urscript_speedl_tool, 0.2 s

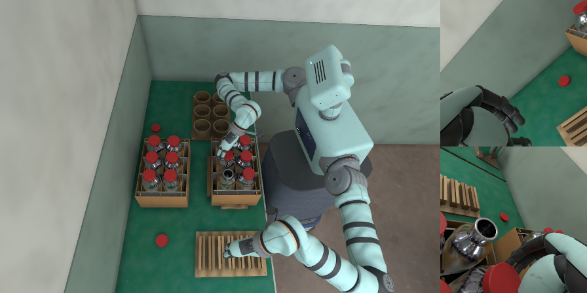R 79 873 522, 0 100 0, -76 0 -65, 40, tips 12 8 105, 20 61 105, 5 61 105. L 94 774 137, 0 100 -1, 98 0 20, 16, tips 12 -26 105, 20 -54 105, 5 -54 106. Base. Camera 1086, 5 84 54, 100 -6 0

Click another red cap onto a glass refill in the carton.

speedl(in_tool([-0.001, -0.001, 0.025, 0.00, 0.00, 0.00]), a=5) # right
rq_move(175) # right
set_thumb([0.000, 0.000, 0.000]) # right
set_index([0.000, 0.000, 0.000]) # right
set_middle([0.000, 0.000, 0.000]) # right
speedl(in_tool([0.000, 0.000, 0.000, 0.00, 0.00, 0.00]), a=5) # left
rq_move(207) # left
set_thumb([0.000, 0.000, 0.000]) # left
set_index([0.000, 0.000, 0.000]) # left
set_middle([0.000, 0.000, 0.000]) # left
set_base([0.000, 0.000, 0.00])
